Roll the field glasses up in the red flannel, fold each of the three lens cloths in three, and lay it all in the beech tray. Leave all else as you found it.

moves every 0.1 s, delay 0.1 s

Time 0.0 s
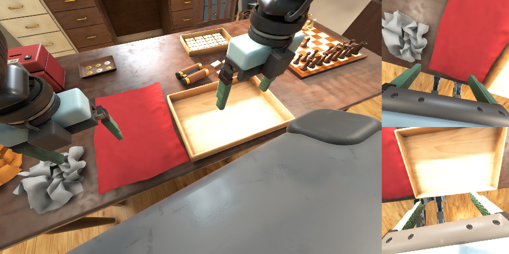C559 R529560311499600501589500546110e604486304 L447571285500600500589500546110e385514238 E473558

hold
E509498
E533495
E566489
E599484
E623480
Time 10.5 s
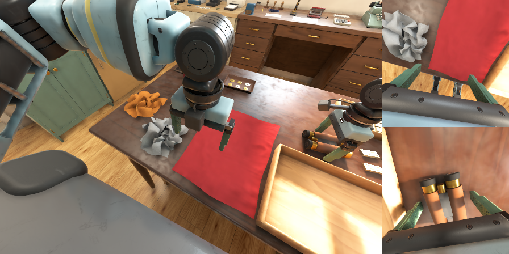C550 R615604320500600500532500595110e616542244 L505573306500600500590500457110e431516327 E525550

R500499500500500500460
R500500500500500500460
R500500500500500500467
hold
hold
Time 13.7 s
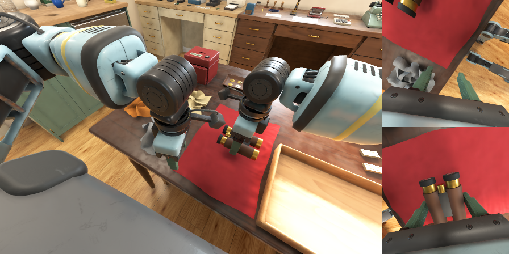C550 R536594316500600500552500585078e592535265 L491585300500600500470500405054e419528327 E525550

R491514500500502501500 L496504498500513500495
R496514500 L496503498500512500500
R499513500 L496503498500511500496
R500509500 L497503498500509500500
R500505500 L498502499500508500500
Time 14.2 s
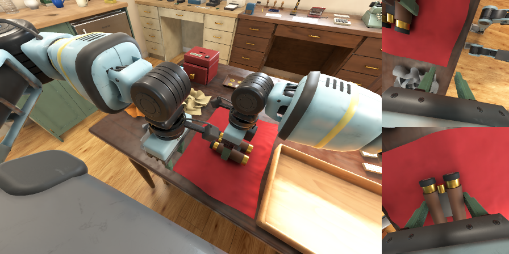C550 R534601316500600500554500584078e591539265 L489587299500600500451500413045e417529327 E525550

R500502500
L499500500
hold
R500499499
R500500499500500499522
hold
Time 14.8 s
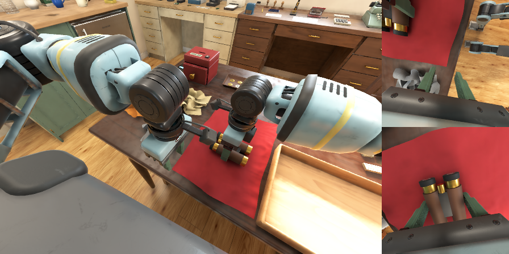C550 R534602316500600500554500584078e591540265 L489587299500600500447500416045e417530327 E525550

R500500500500500500500
hold
hold
R500500500
R500499500
R500493500
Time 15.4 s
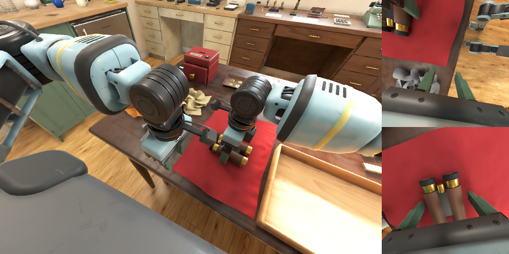C550 R534602316500600500554500584100e591540266 L489587299500600500447500415045e417530327 E525550

R500486500
R500479497e503486498
R500475492e503483498
R500478486e506486496 L501500499
R499483480500500500490 L502502499
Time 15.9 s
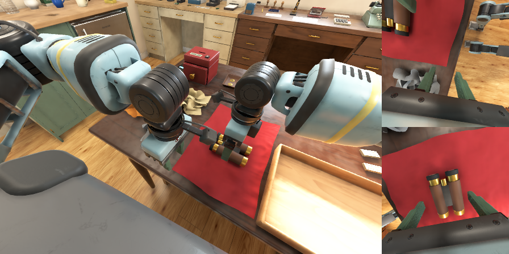C550 R534592313500600500554500584100e593533264 L489587298500600500447500415045e417530327 E525550

R498492475 L504503499
R499498471500500500481 L505504499
R499502468 L506505498
R499503466499500500472 L506505498
R498504465e510497492 L507506498
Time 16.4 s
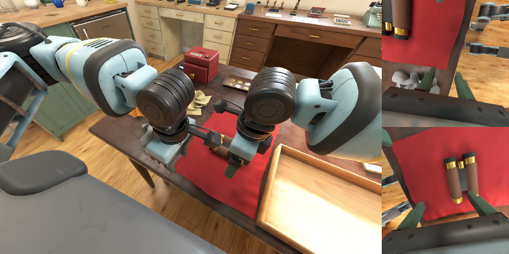C550 R533590297500600500554500584087e600533260 L491589298500600500447500416045e420531328 E525550

R498505465499500500477 L508506498
R498504467 L508506498
R499504469499500500490 L507506498
R499504473 L506505499
R499503478500500500491 L505504499
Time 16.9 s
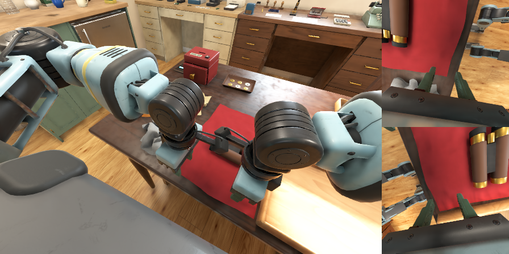C550 R532593281500600500554500584053e604533256 L495592297500600500447500415045e424533329 E525550

R499502485 L504503499
R499502490
L501501500
R500500499
hold
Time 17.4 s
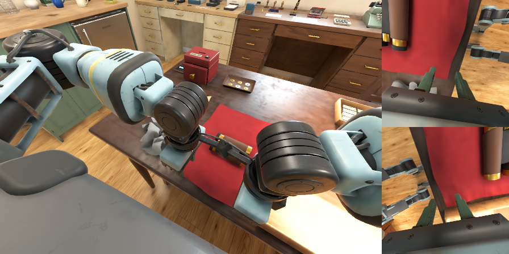C550 R531594275500600500554500584044e605533255 L496594296500600500447500415045e427534329 E525550

hold
R502507502500500500496 L502507502500500500495e503500500
R504514505500500500491 L503514503500500500491
R505519506 L504518504
R504519506 L504519503
R502515504e500506500 L503515502
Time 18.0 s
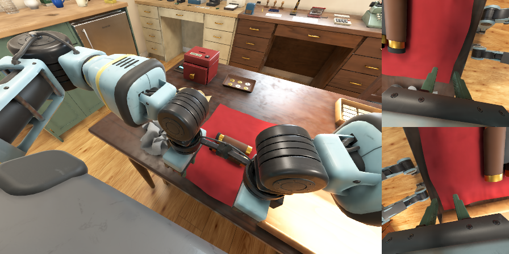C550 R533598277500600500554500584035e606536255 L498598297500600500447500415036e427535329 E525550

R501511501 L501510501
R500507500 L500507500
R500507500 L500506500
R500505500 L500504500
R500503500
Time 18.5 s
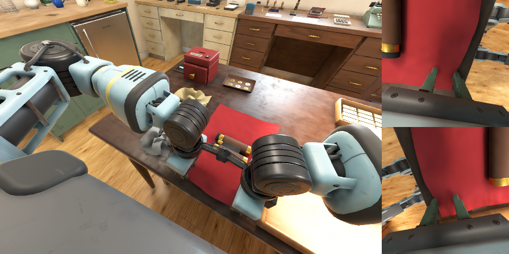C550 R533604278500600500554500584035e606539255 L498604298500600500447500415036e428539330 E525550

hold
hold
R501503501500500500494 L500504501500500500493
R501503503500500500490 L501504502500500500490
R502503503500500500490 L502504503500500500490
R502503503500500500490 L502504504500500500490
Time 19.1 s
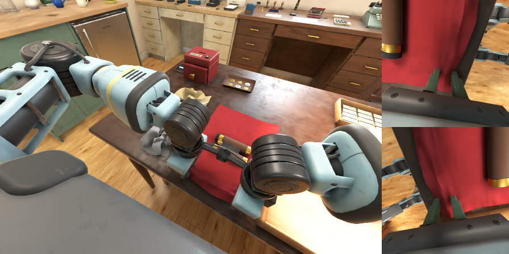C550 R534605278500600500554500584023e606540255 L499604299500600500447500415024e429539330 E525550

R503503503 L502504504
R503503504500500500495 L501504504500500500495
R503503504 L501504504
R502503503500500500496 L501504504500500500495
R502503503 L502504504
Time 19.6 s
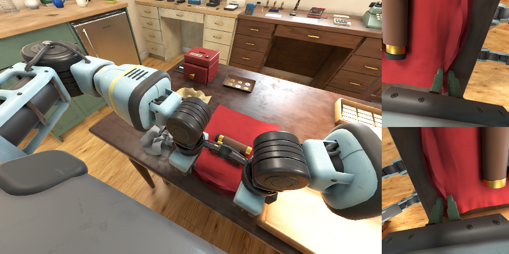C550 R535605280500600500554500584006e606540255 L500604300500600499446500416007e429539330 E525550

R503503504500500500495 L502504504
R503503504 L502504504
R503503503 L502504504
R502503502
hold
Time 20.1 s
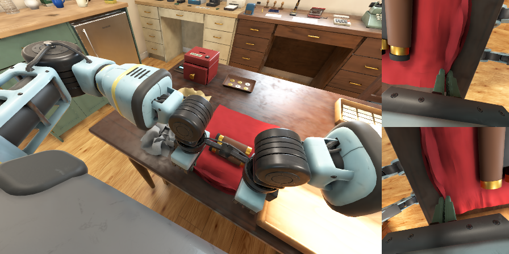C550 R536605281500600500554500584002e607540254 L501604301500600499446500416006e429539330 E525550

R501503501
hold
hold
R501496501498500501500 L500496501498500502500
R501488502496500503500 L501489502496500503500
R502480504495500503500 L503481504496500503495
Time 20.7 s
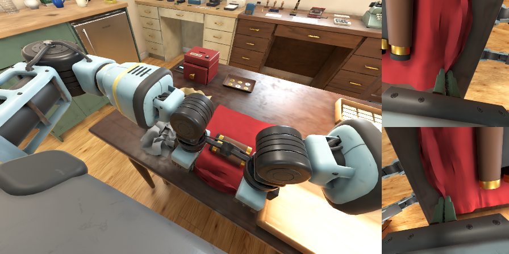C550 R536602281498600497554504584002e607539253 L501602302498600496446496416004e430538329 E525550

R503476506495500503500 L504477505496500503500
R506475510495500503500 L507475510495500503500e505486500
R509475514495500503500e502487497 L509474515495500503500e508486500
R512477518495500503500 L512477519495500503500e509490500
R514480521495500503500 L513481521495500503500e512494500
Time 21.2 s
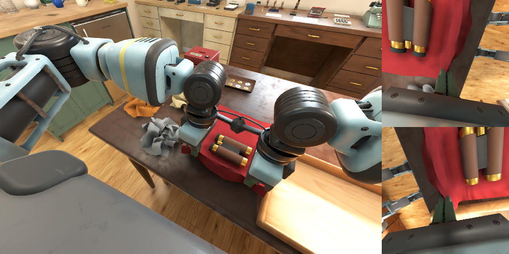C550 R539590286493599489553513584002e608534253 L504589307493599489447487416002e432532329 E525550

R515487523495500503500 L514487522495500503500e515497500
R515491524496500503500 L515491523495500503500e519496499
R515497523496500503500 L514497523495500503500e520499499
R514502522496500503500 L514502522496500503500e519503499
R512508519495500502500 L512508519496500504500
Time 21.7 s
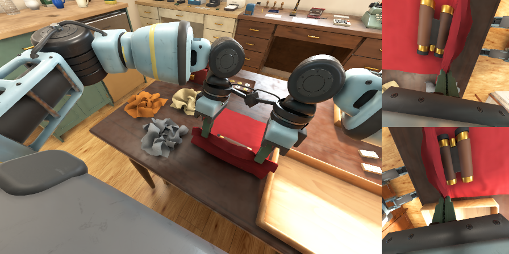C550 R547586299487597480552524582002e607533254 L512585319487597479448476418002e441531329 E525550

R511508518495500502500 L511508517495500503500
R509509514496500503500 L508510514495500503500
R508511512496500503500 L507511512496500503500
R506512509495500503500 L506512509496500503500
R504511507495500503500 L505511508496500503500
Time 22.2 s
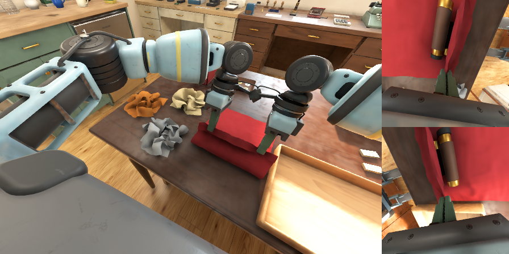C550 R553591307481593470550536579002e602539258 L518590328481593470450464421002e453536328 E525550

R503510505495500503500 L503510505495500503500
R502508503496500502500 L502508502495500503500
R501505501498500501500 L501504501
hold
hold
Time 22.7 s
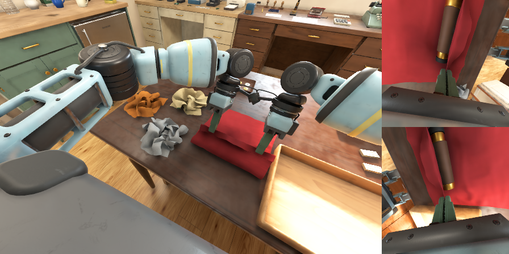C550 R553594308478591465549542577002e600542259 L519594329477591464451457424002e457539327 E525550

hold
R502501503499500501500 L501502502
R503502505498500501500 L502503504499500501500
R503504506498500501500 L504504506497500502500
R504505507498500501500 L505505507497500502500
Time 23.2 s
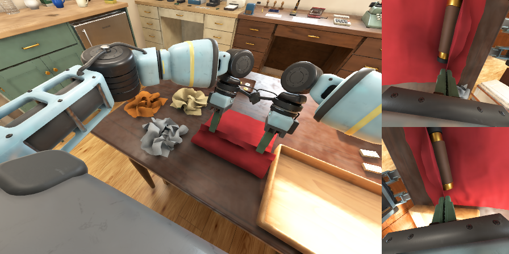C550 R554595310476590463548544576002e599543260 L519594330477590463452456424002e458540327 E525550

R504505506498500501500 L504505506498500501500
R503504504498500501512 L502504505499500501512
R502503502 L501502503500500500500
R501502502501500500518 L501502501501500499523
R502500504503500498500 L502500503503500498500
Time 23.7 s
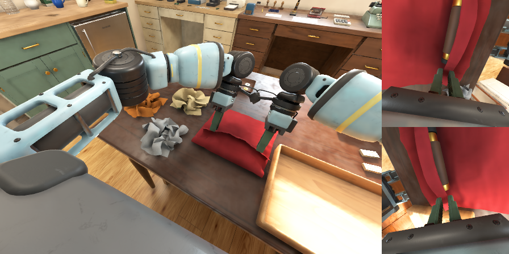C550 R556597312475588460547547574020e597544262 L521596333475589461452454425020e463542325 E525550

R504499507504500497509 L504499507504500498508
R507498510505500497500 L507498511505500497500
R509498513506500496500 L509498513506500496500
R510497515507500496500 L510497515507500496500
R509496516508500496500e499490502 L510497517507500496500
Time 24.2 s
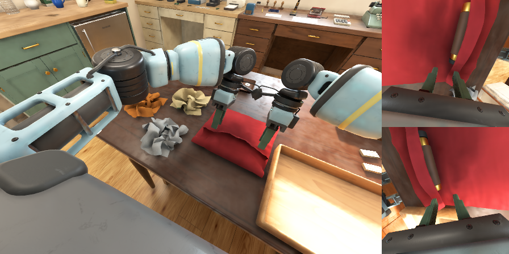C550 R559596317480593468550537578036e596543262 L524596338480593469450463422035e464540325 E525550

R511496518508500495500 L511497519508500495500e505493499
R513496520508500495500 L511497520508500495500e504491498
R514497521508500495500 L512497522508500495500
R514498522509500495500 L513498523508500495500
R514501522508500495500 L513500523508500495500
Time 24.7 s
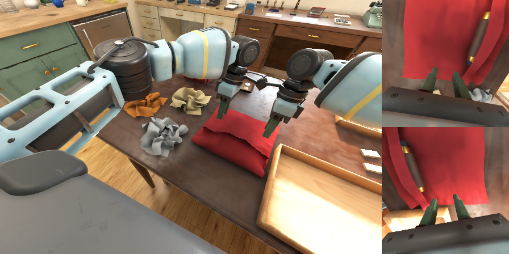C550 R567594328490598484553519583036e594538263 L531593350490598484447481417035e468536323 E525550

R514503522508500495500 L512503522508500495500
R513505521507500495500 L512506521507500495500
R512507519507500496500 L511508520507500496500
R510509516506500497500 L510509517506500497500
R509510513505500497500 L508510514505500497500
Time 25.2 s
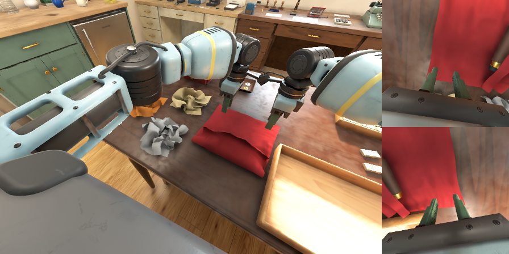C550 R574597339497600497554504584036e591539266 L537596361498600496447496416035e474538320 E525550

R506510510503500497500 L505510510
R504510506 L503510507502500499500
R502510503501500500500e498501501 L502509503
R501509501501500500500 L501508501
R500507500 L500508500
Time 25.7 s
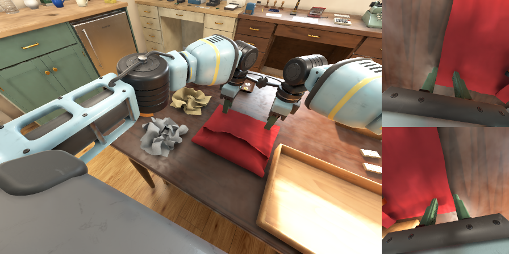C550 R576602342500600500553500585036e589540267 L539601364500600500446500416035e477542319 E525550

R500508499 L500508499
R500506500 L500507500
R500504500 L500505500
R500503501
R500503501
